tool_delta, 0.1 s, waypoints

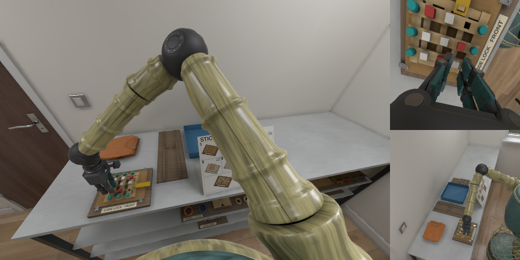R -402 578 327, -1 100 -1, 19 -1 -98, 20. Base. Camera 1501, 0 60 80, 100 0 0

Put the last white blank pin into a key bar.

R544478459501501501502 B500500500
